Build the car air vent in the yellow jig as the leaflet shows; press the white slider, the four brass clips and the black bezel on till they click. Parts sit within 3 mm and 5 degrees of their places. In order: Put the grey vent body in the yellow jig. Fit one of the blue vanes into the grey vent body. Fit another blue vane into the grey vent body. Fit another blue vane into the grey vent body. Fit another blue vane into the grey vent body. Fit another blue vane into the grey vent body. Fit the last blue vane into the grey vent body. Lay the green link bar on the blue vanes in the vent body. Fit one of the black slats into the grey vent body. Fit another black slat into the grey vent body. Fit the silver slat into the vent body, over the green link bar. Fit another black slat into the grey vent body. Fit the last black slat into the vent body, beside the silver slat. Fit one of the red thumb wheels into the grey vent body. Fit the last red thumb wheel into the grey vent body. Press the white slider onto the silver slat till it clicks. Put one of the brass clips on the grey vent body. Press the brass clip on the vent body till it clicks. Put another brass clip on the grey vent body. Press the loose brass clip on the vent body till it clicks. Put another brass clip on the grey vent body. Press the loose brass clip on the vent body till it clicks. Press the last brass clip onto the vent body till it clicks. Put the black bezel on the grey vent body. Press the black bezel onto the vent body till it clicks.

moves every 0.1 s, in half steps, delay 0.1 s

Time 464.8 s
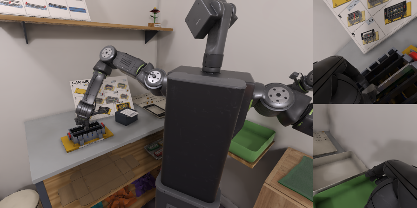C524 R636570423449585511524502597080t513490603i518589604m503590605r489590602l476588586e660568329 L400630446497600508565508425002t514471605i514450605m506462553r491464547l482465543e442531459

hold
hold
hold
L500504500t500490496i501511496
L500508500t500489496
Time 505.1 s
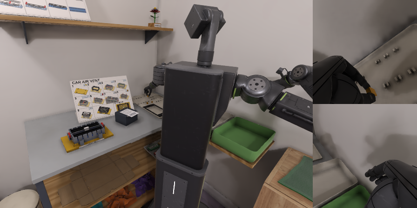C524 R643570448450585516533502594080t513490603i518589604m503590605r489590602l476588586e656569352 L483635607493600505578509437002t513470605i513450605m505462554r492465548l482466544e524557527

hold
hold
L498498499
hold
L497486490
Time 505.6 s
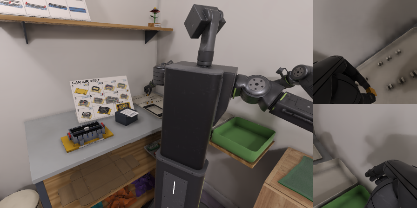C524 R643570448450585516533502594080t513490603i518589604m503590605r489590602l476588586e656569352 L483633607493600505578509437002t513470605i513450605m505462554r492465548l482466544e524555527

L495468476
L490452451503494499500
L486444419506484496500
L479442392508472492500
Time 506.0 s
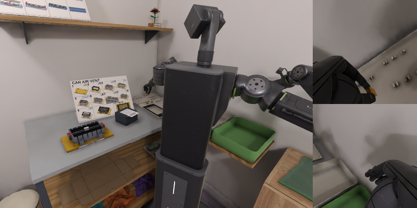C524 R643570448450585516533502594080t513490603i518589604m503590605r489590602l476588586e656569352 L482627603493600506579509439002t513470605i513450605m505462554r492465548l482466544e527549526

L478446374508464490500
L474450368509460489500
L469452366508460490500
L462456367508460490500
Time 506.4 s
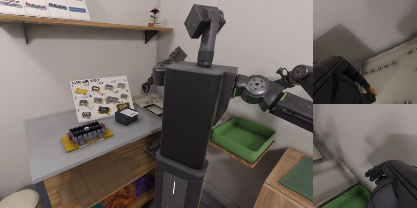C524 R643570448450585516533502594080t513490603i518589604m503590605r489590602l476588586e656569352 L478617580498599512591507458002t513470605i513450605m505462554r492465548l482466544e536528520

L450458369508460490500
L441462374510462496500
L431468379513464505500
L422472384515468515500
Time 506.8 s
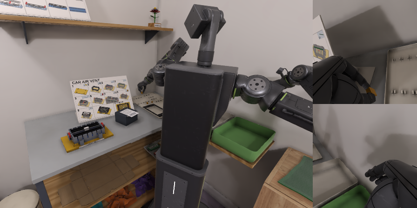C524 R643570448450585516533502594080t513490603i518589604m503590605r489590602l476588586e656569352 L471611561499598518597506477002t513470605i513450605m505462554r492465548l482466544e536518516

L413476391516472524500e504508502
L404478396515474528500e495518511
L398482402514474529500
L394484407515476528500
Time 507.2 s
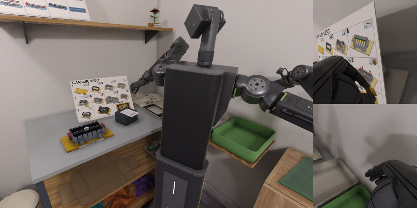C524 R643570448450585516533502594080t513490603i518589604m503590605r489590602l476588586e656569352 L454607542481595526598521496002t513470605i513450605m505462554r492465548l482466544e535518516

L393486408516476528500
L393488408516476528500e446546536
L394488407516476528500e437552537
L397490404516476530500t500491497i501508498l500500499e429560536
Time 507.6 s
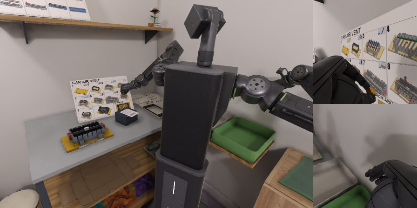C524 R643570448450585516533502594080t513490603i518589604m503590605r489590602l476588586e656569352 L438605528465588530593534510002t513470605i513450605m505462554r492465548l482466544e529523521

L404494398516476530500
L412500393514476525500
L421506387511476515500e404550517
L429510382504476500500e386514505
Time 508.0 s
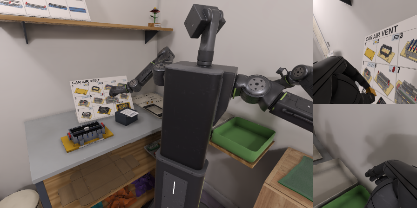C524 R643570448450585516533502594080t513490603i518589604m503590605r489590602l476588586e656569352 L421604511447579531585547525001t512470604i513449606m505462554r492465548l482466543e516533526

L438512377499478482500e368478489
L448516373494478467500e365456475
L459524369493478460500e364456462
L469530366491478458500e372462454
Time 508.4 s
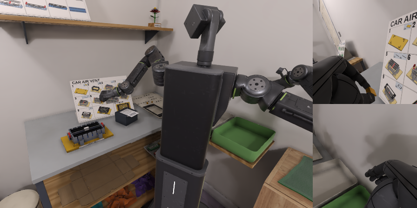C524 R643570448450585516533502594080t513490603i518589604m503590605r489590602l476588586e656569352 L410607488454586523586536537001t512469604i513449606m505462554r492465548l482466543e489530524

L476532365491478459500e378472445
L479534366491478459500
L482534365491478459500
L480534364491478459500
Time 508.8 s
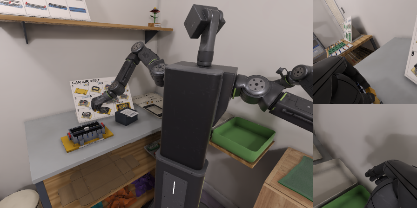C524 R643570448450585516533502594080t513490603i518589604m503590605r489590602l476588586e657569353 L407612468471595515587519546001t512469604i513449606m505462554r492465548l482466543e473527517

L481534362491480459500
L481536362491480459500
L483536363488480461500
L484536375489482463500
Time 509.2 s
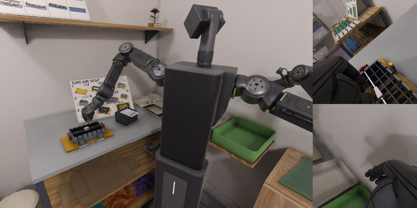C524 R643570448450585516533502594080t513490603i518589604m503590605r489590602l476588586e657569353 L404618445493599509583501556001t512469604i513449606m505462554r492465548l482466543e456528505

L487538391491484470500
L490542414494488478500
L492544440
L495538465
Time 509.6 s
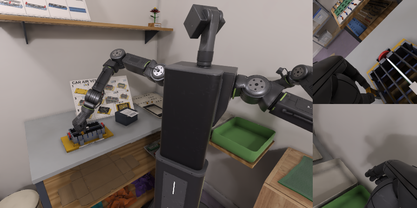C524 R642570448450585516533502594080t513490603i518589604m503590605r489590602l476588586e657569353 L403625427510599505577490563001t512469604i513449606m505462554r492465548l482466543e444537494

L498524484
L500510494t502493498
hold
hold
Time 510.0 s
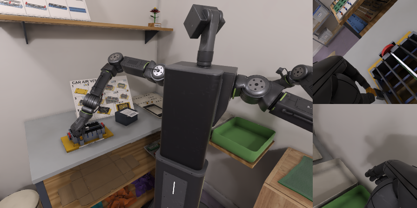C524 R642570448450585516533502594080t513490603i518589604m503590605r489590602l476588586e657569353 L402629424511599504577489563001t512470604i513449606m505462554r492465548l482466543e442542491

hold
hold
hold
L502500501
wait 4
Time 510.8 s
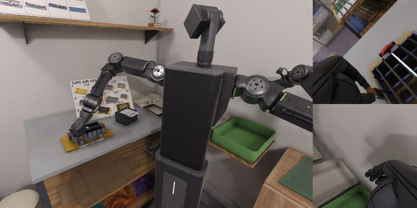C524 R642570448450585516533502594080t513490603i518589604m503590605r489590602l476588586e657569353 L402629424511599504577489563001t513470605i513450606m505462554r492465548l482466543e442542491

L500502500
L498504499
L498508499t500493498
L498510499
L499508497
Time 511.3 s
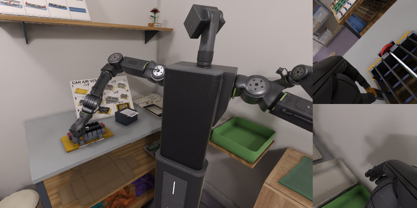C524 R643570448450585516533502594080t513490603i518589604m503590605r489590602l476588586e657569353 L402630424511599504577489563001t513470605i513450606m505462554r492465548l482466543e442542491

L497504497497500501500
L498504499492500508500
L503504503488500514500
L507506505485500520500
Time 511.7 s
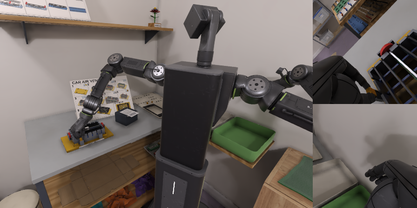C524 R642570448450585516533502594080t513490603i518589604m503590605r489590602l476588586e657569353 L402632424507600501577494564001t513470605i513450606m505462554r492465548l482466543e442543491

L508506506483500521500
L507506503487500516500
hold
hold
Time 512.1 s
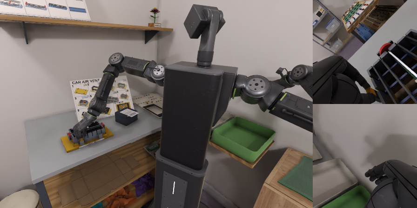C524 R643570448450585516533502594080t513490603i518589604m503590605r489590602l476588586e657569353 L402632424498600493577506563001t513470605i513450606m505462554r492465548l482466543e443543493

hold
hold
hold
Lt500496499i501504499
Lt500501500i500501500
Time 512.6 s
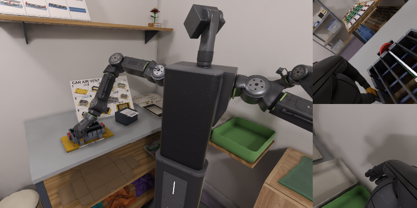C524 R643570448450585516533502594080t513490603i518589604m503590605r489590602l476588586e657569353 L402633424497600493577507563001t513470605i513450606m505462554r492465548l482466543e443543493

Li500499500
Lt500502500i500498500
Lt500502500i499498500
Lt500503500i499497500
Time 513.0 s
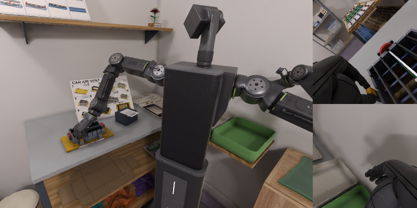C524 R642570448450585516533502594080t513490603i518589604m503590605r489590602l476588586e657569353 L402633424497600493577507563004t512472605i513448606m505462554r492465548l482466543e443543493

Lt500505500i499496500m500500502r500501502l500501502
Lm500502504r500501504l501502503
Lm500502504r500501503l501501504
Lm500500502
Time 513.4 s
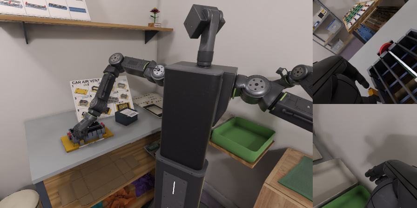C524 R643570448450585516533502594080t513490603i518589604m503590605r489590602l476588586e657569353 L402633424497600493577507563010t512476605i512445606m506463556r492465550l482467545e443543493

Lm500500502r500500502l500500502
hold
Lm500500502l500500501
Lm500500502r500500502l500500502
L506494502
L512488507m500500502
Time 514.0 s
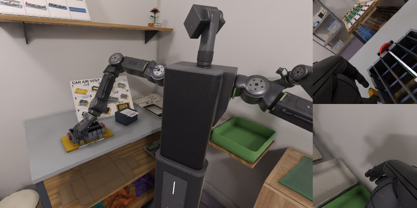C524 R643570448450585516533502594080t513490603i518589604m503590605r489590602l476588586e657569353 L402633424497600493577507563011t512477605i512443606m506464560r492466554l482467549e443543493

L517490511r500500501
L518500514m500500502
L513508512
L507512505
